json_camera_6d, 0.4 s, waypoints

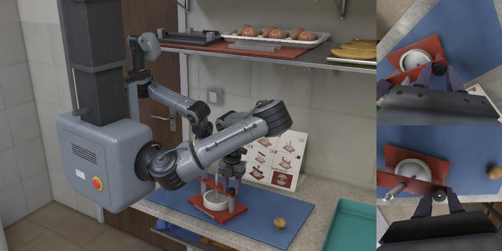R 171 251 1543, 3 93 38, 90 14 -41, 38. L 64 204 1668, 3 93 38, -13 -37 92, 37. Base. Camera 951, -3 -93 -38
{"right": {"position": [0.171, 0.251, 1.543], "rotation": [0.435, -0.351, 0.829, 0.900, 0.139, -0.414], "gripper": 0.038}, "left": {"position": [0.064, 0.204, 1.668], "rotation": [-0.991, 0.076, -0.112, -0.132, -0.371, 0.919], "gripper": 0.037}, "base": [0.000, 0.000, 0.000]}

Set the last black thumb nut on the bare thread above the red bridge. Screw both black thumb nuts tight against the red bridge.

{"right": {"position": [0.172, 0.251, 1.544], "rotation": [0.505, -0.338, 0.794, 0.863, 0.166, -0.478], "gripper": 0.021}, "left": {"position": [0.064, 0.205, 1.668], "rotation": [-0.998, 0.044, -0.034, -0.048, -0.374, 0.926], "gripper": 0.020}, "base": [0.000, 0.000, 0.000]}
